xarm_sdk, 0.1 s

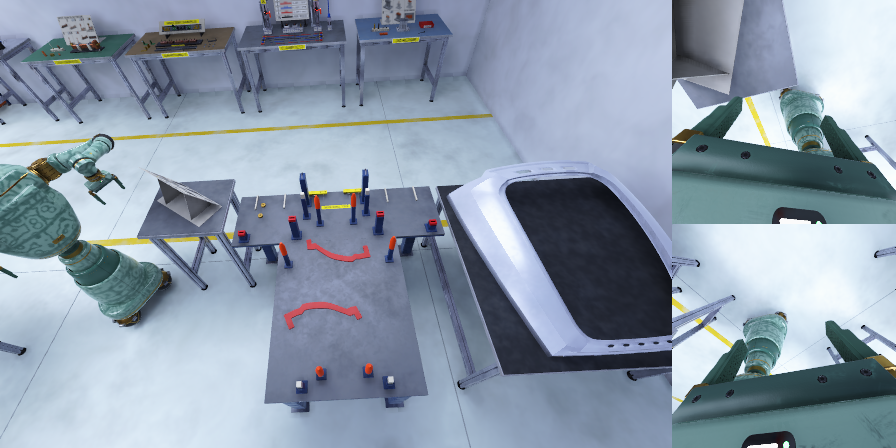R 436 -283 448, 0 -1 -100, -1 -100 1, 110. L 434 286 449, 0 0 -100, 0 -100 0, 110. Base. Camera 1961 -110 1481, -28 53 -80, 91 42 -4
right.set_servo_cartesian([436.0, -282.9, 448.4, 179.3, -0.1, -0.4])
right.set_gripper_position(850)
left.set_servo_cartesian([434.0, 286.3, 449.4, 180.0, -0.3, 0.3])
left.set_gripper_position(850)
base.move(0.0, 0.0, 0.0)

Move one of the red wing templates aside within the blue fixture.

right.set_servo_cartesian([435.9, -282.7, 448.5, 179.3, -0.1, -0.4])
left.set_servo_cartesian([434.0, 286.4, 449.4, 180.0, -0.3, 0.3])
base.move(23.7, -42.1, 1.3)
